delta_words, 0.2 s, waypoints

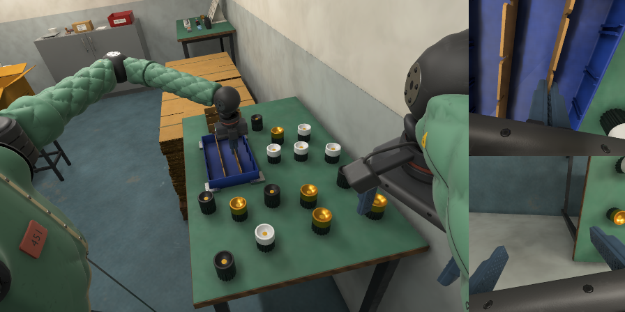R 183 320 213, 0 100 0, -44 0 90, 110. L -70 594 810, 0 100 1, 98 0 18, 2. Base. Camera 638, -7 61 79, 99 12 0

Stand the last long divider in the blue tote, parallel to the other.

L down 9 tipaway 0 close 2
